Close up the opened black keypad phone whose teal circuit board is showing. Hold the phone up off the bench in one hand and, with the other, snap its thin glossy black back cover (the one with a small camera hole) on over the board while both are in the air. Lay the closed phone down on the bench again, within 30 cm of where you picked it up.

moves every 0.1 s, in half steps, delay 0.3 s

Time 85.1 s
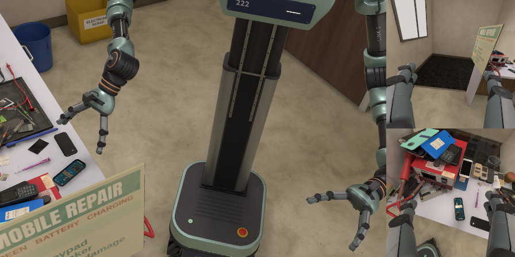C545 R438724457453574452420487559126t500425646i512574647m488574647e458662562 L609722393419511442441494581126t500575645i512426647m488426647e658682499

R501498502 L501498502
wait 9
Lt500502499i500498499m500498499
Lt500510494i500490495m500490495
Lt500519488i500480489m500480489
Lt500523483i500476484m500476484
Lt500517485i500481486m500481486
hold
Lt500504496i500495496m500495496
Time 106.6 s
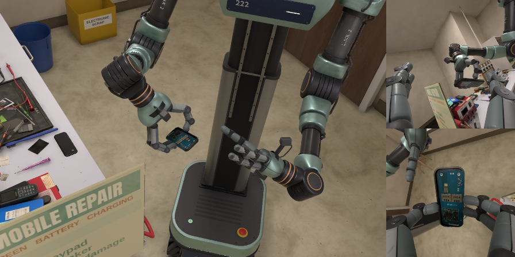C545 R509696433563577490446535423041t500471630i512529631m488529631e480683511 L538683419413454518495544589126t500579643i512422644m488422644e609685482

R501498502430416511500 L495514489502498506500
R501498502432418511500 L497512490501498504500
R503498503432416509500 L498508492501498504500
R503498503430416509500
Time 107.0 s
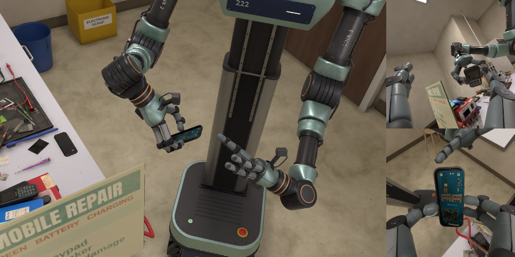C545 R509696433563577490500487401041t500471630i512529631m488529631e480683512 L536687416415450517493543590126t500579643i512422644m488422644e607682475

R501498502432418509500
R501498502430416511500
R501498502430416511500
R502496501434420510500
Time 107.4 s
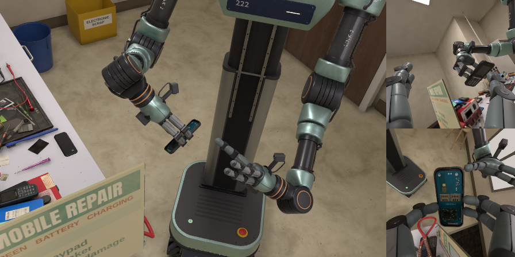C545 R509696433563577490550449430041t500471630i512529631m488529631e480683512 L535688415416448516491543590126t500579643i512422644m488422644e606681472

R502498501440426509500
R502498501448436507500
R502496501460452505500
R510492493475474501500
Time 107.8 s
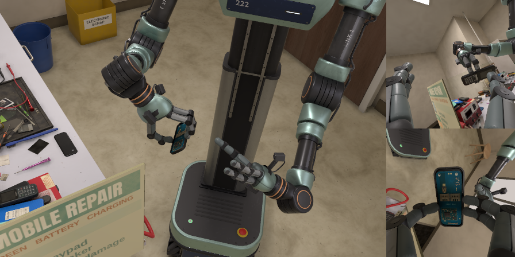C545 R509696433563577490577437508041t500471630i512529631m488529631e480683511 L535688415416449516491543590126t500579643i512422644m488422644e606681473

R524488481488494495500
R535482469495502489500 L502498501
R542476463496502485500
R548470457493502483500t500509495m500495500
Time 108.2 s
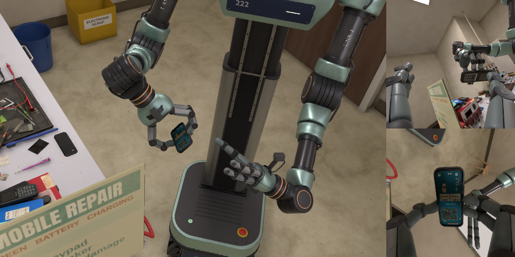C545 R510695432565575489573443537041t500471630i512529631m488529631e480683511 L535688415416449516491543590126t500579643i512422644m488422644e606681473

R552466456493504483500
R547468462495504483500
R539472470496502487500
R533476476495502489500
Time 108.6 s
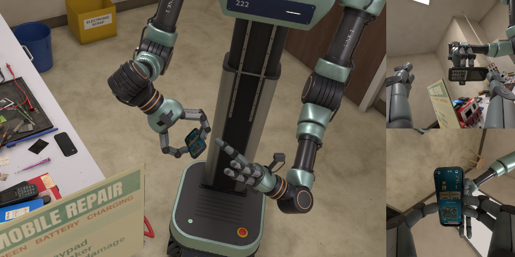C545 R521689421573566484566436538041t500471630i512529631m488529632e490684502 L535688415416449516491543590126t500579643i512422644m488422644e606681472

R525480485495500491500
R514488492
hold
Rt500506498i500494498m500494498
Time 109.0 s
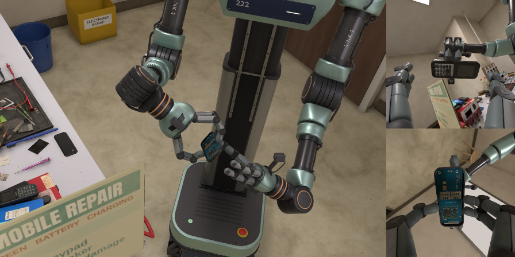C545 R528685416578559482561431539041t500471629i512529632m488530632e494683498 L536688415416449516491543590126t500579643i512422644m488422644e606681473

hold
R501498504
hold
hold
R501496504
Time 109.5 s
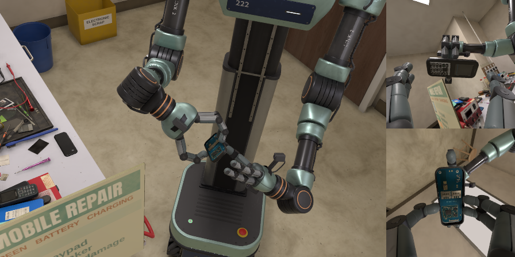C545 R529684415579558482560431540040t500472629i512529632m488529632e495683497 L536688415416449516491543590126t500579643i512422644m488422644e606681473

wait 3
R506502498502498491500t500507497i500492497m500492496
R513508494501496483500t500508497
R514510492503494480500i500491497m500491496
R517510493503494480500
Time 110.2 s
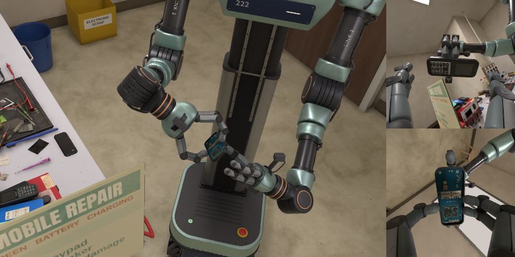C545 R529683415580558482560431540040t500472629i512529632m488529632e495683497 L536688415416449516491543590126t500579643i512422644m488422644e606681473

R523510493501496487500
R528514496
R530514498
R527512499 Lt500496502i500504502m500504502
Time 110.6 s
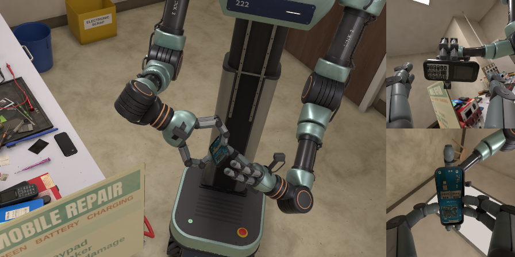C545 R532686413587546486548422541040t500472629i512529632m488529632e496683496 L535688415416449516491543590126t500579643i512422644m488422644e606681473

R521510500 Lt500494503i500502501m500502501
R515508500 Lt500490504i500505502m500505502
R508504500 Lt500496500i500506501m500506501
R504500501 Lt500502499i500501500m500501500
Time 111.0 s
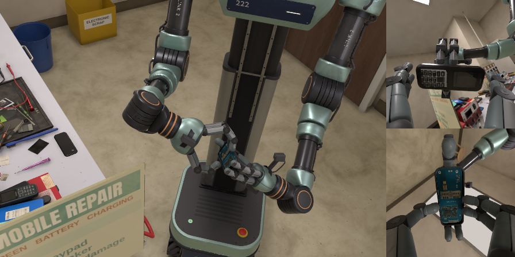C545 R538689412588546487547422541040t500472629i512529632m488529632e501683496 L536688415416449516491543590126t500577644i512423645m488423645e606681473

R503500503 Lt500499501i500501501m500501501
Lt500486503i500510503m500510503
Lt500481504i500514504m500514504
R501498502
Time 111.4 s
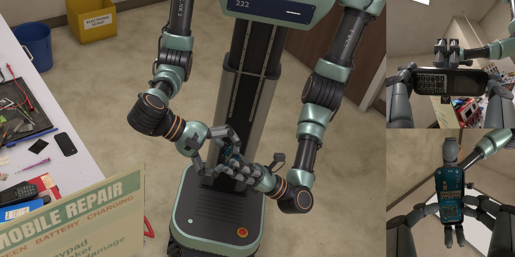C545 R539690412588546487547422541040t500472629i512529632m488529632e503683496 L536688415416449516491543590126t500573646i512428646m488428646e606681473

Li500510503m500510503
Lm500510503
hold
hold
Rt500507498i500494498m500494498
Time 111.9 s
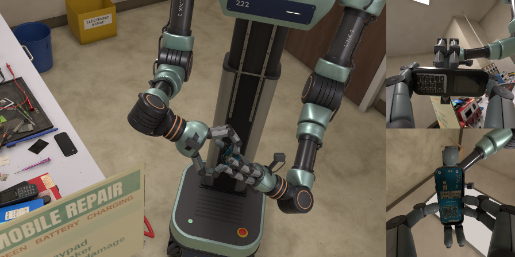C545 R539690412588546487547422541040t500472629i512529632m488529632e503683496 L536688415416449516491543590116t500566647i512433648m488433648e607681473

Rt500502499i500498499m500498499
Rt500499500i500501500m500501500
Rt500498500i500502500m500502500
Rt500496500i500504500m500504500
Rt500495502i500505502m500505502
Rt500494504i500506505m500506505
hold
Ri500502502m500502502
hold
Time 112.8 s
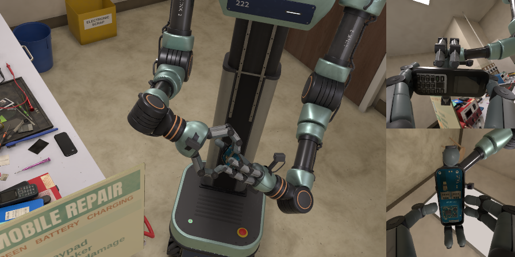C545 R539690412588546487547422541047t500468630i512532632m488532632e503683496 L536688415416448516491543590116t500566647i512433648m488433648e606681473

R499496502
R485490504
R468484505
R450474508
R437470512500502500500
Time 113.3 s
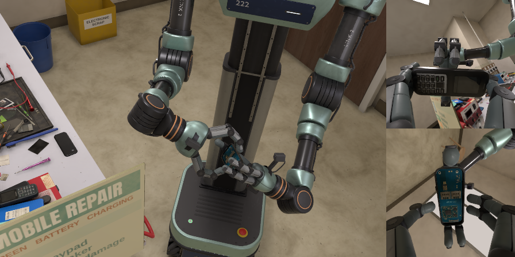C545 R539690412588546487547422541055t500464633i512536636m488536636e501683496 L536688415416449516491543590116t500566647i512433648m488433648e606681473

R428488518506510498500
R423510522512518497500
R432534525517526495500
R445550526517530495500
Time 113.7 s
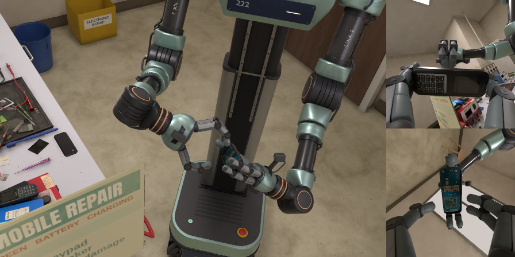C545 R527685414588546485548422540055t500464633i512536636m488536636e489682498 L536688415416449516491543590116t500566647i512433648m488433648e606681473

R452558528517532495500
R450560531519532495500
R449558533520532496500
R448556536518532497500
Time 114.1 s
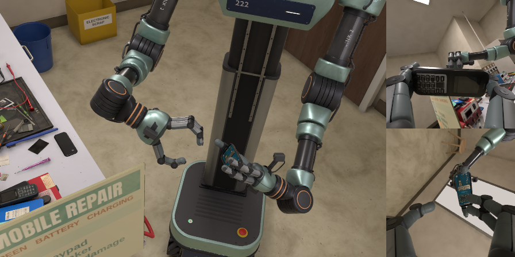C545 R515692418586546476551417524055t500464633i512536636m488536636e479682508 L535688415416449516491543590116t500566647i512433648m488433648e606681473

R444554539518534499500
R444550543518534499500
R442548546518532499500
R441548548518532499500
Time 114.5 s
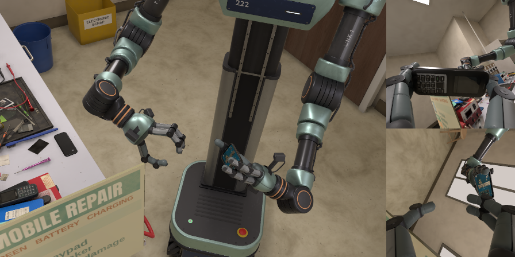C545 R502706425579548461550414496055t500464633i512536636m488536636e469680528 L535688415416449516491543590116t500566647i512433648m488433648e606681472

R443544549519532501500
R444542551521532500500
R444540553521532500500
R448538552519530501500
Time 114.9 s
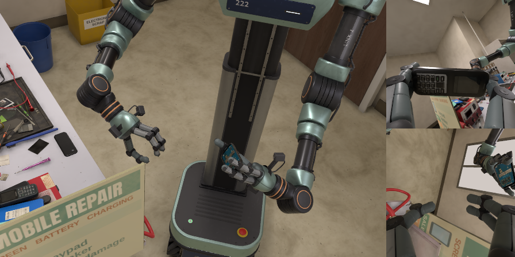C545 R489717434569553451546416473055t500464633i512536636m488536636e460673543 L535688415416449516491543590116t500566647i512433648m488433648e606681472

R449536554521530502500
R450534552523530502500
R452532551523530502500 L502498501
R455532552523530502500
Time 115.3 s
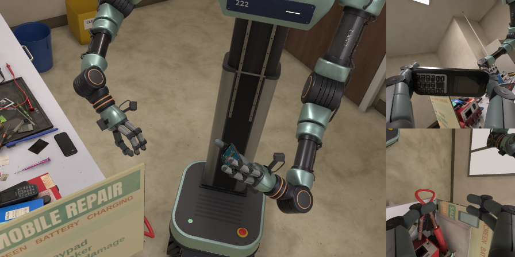C545 R476726445556562445537422450055t500464633i512536636m488536636e453662553 L535688415416449516491543590116t500566647i512433648m488433648e606681472

R458530551523530502500
R460530549523530500500
R462528548523528500500
R464528548523528500500
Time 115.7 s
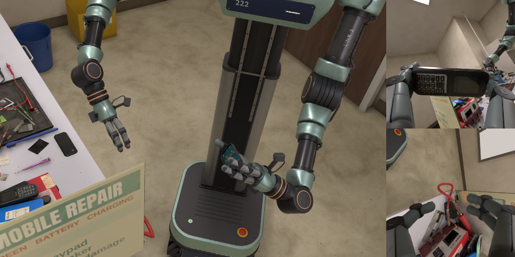C545 R465734456544572446524432430055t500464633i512536636m488536636e447653558 L535688415416449516491543590116t500566647i512433648m488433648e606681472

R465526545523530500500
R466526543523530500500
R468524540523530500500
R471524537523530500500
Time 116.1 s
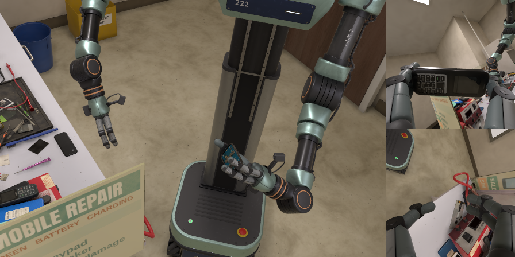C545 R458740465534579450509444418055t500464633i512536636m488536636e445648560 L535688415416449516491543590116t500566647i512433648m488433648e606681472

R471524535523530502500
R471524535523530502500
R469522532520530503500 Lt500488503i500508502m500508502
R469520530520532505500
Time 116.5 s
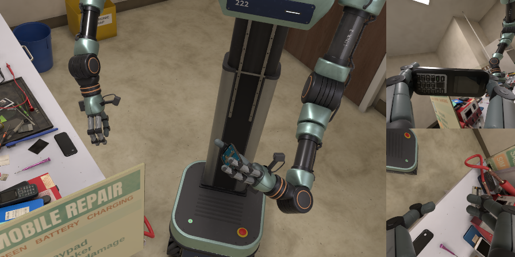C545 R449747475523588458487460409055t500464633i512536636m488536636e444646561 L535688415416449516491543590116t500566647i512433648m488433648e606681472

R467520530519534507500
R467518530517532508500
R465518529517534508500
R462516527515534508500
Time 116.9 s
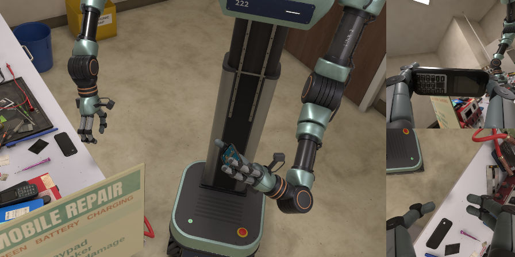C545 R442752482513594468466474410055t500464633i512536636m488536636e445647561 L535688415416449516491543590116t500566647i512433648m488433648e606681472

R460514526513534511500
R458514527512534511500
R457514525510534512500
R453516526510534514500
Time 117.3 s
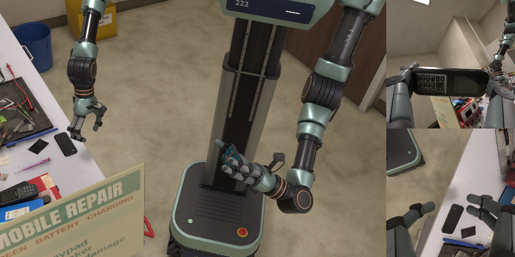C545 R433756488501597478446482418055t500464633i512536636m488536636e447649561 L535688415416449516491543590116t500566647i512433648m488433648e606681472

R451520524510534512500
R448526523511532509500
R456536513509524502500
R467542501507516496500
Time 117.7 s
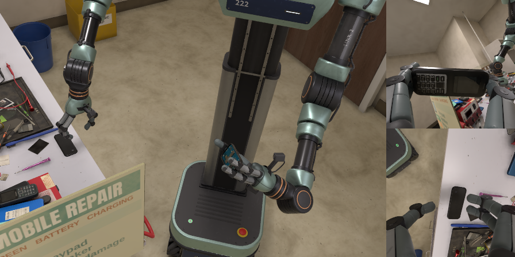C545 R423760493488598487428482433055t500464633i512536636m488536636e449654560 L535688415416449516491543590116t500566647i512433648m488433648e606681472

R485528498505508495500
hold
hold
hold
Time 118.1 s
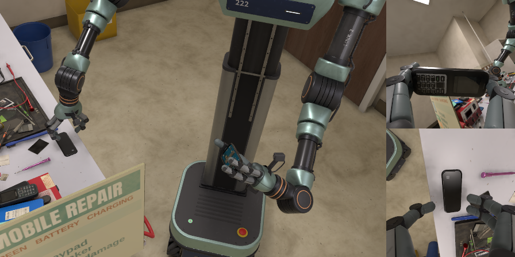C545 R414769495487599495418486444055t500464633i512536636m488536636e453663553 L535688415416449516491543590116t500566647i512433648m488433648e606681472

hold
hold
R502498499
R501498498
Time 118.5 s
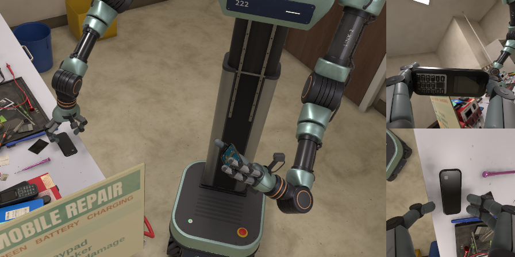C545 R414769496487599496418487444055t500464633i512536636m488536636e453663553 L535688415416449516491543590116t500566647i512433648m488433648e606681472

hold
hold
hold
R501500502499500498500
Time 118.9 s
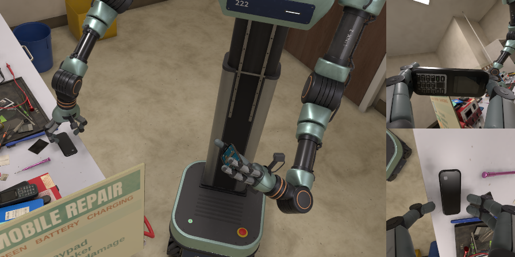C545 R414769495487599496418487444055t500464633i512536636m488536636e454663553 L535688415416449516491543590116t500566647i512433648m488433648e606681472

R498504501502500493500
R498506499504500491500
R499508498503500489500
R499510498504500491500
R498508499504500491500
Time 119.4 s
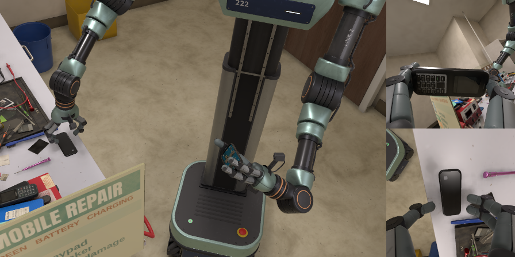C545 R414770495490599497418490444055t500464633i512536636m488536636e454664552 L535688415416449516491543590116t500566647i512433648m488433648e606681472

R499508498504500491500
R502508499502500493500
R502508501
R502508501
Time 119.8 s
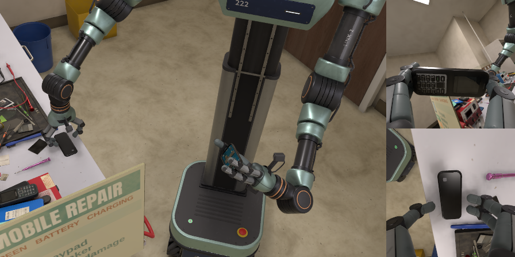C545 R413773494499600500417499444055t500464633i512536636m488536636e454667545 L535688415416449516491543590116t500566647i512433648m488433648e606681472

R502506501
R502506501
R501506502
R501506502
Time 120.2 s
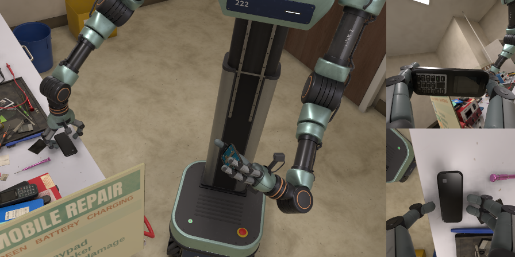C545 R413775494500600500417500444055t500464633i512536636m488536636e455668542 L535688415416449516491543590116t500566647i512433648m488433648e606681472

R502506499
R502508501
R502496501t500501498i500498497m500498497
Rt500504498i500498500m500498500
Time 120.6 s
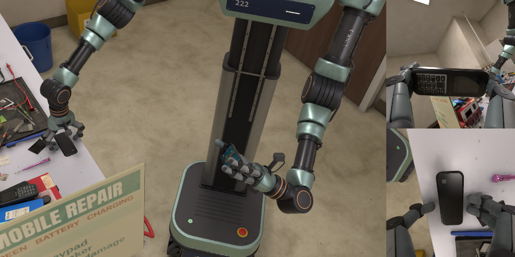C545 R413777494500600500417500444054t500464633i512536636m488536636e456670541 L535688415416449516491543590116t500566647i512433648m488433648e606681472

Rt500506498i500497500m500496500
Rt500505498i500497500
Ri500498500m500498500
hold
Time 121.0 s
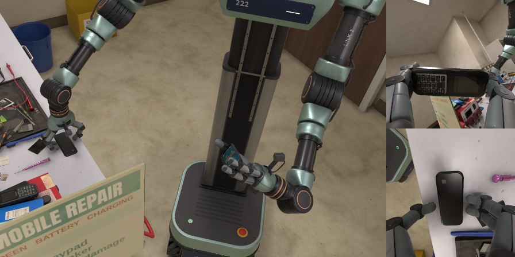C545 R413776494500600500417500444050t500467632i512534634m488534634e456669541 L535688415416449516491543590116t500566647i512433648m488433648e606681472

Ri500499500
R502500501t500497500i500501497m500501497
R502504501t500499499i500497496m500497496
R502504501
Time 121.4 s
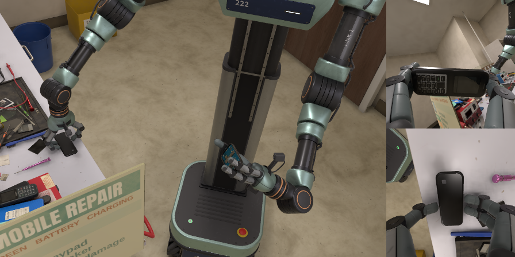C545 R413776494500600500417500444044t500470630i512532634m488532635e456669541 L535688415416449516491543590116t500566647i512433648m488433648e606681472

R502502501t500504500i500499499m500499499
Rt500502500i500499499m500499499
Rt500504499i500498499m500497499
Ri500497499
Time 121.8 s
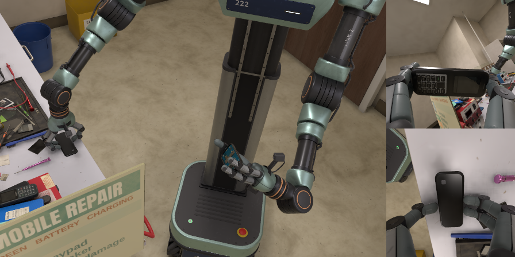C545 R413778494500600500417500444043t500469629i512529631m488529631e456670540 L535688415416449516491543590116t500566647i512433648m488433648e606681472

hold
hold
Rt500504499
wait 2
R501494502
R502490501
R502486501
R502484501
R501482502t500505498i500496499m500496499
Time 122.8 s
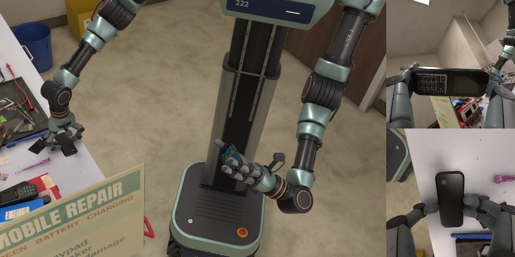C545 R413777494500600500417500444040t500472630i512529630m488529631e456670541 L535688415416449516491543590116t500566647i512433648m488433648e606681472

R502480499
R502478501t500506498i500495499m500495499
R502480501
R501486502t500507497i500494498m500494498
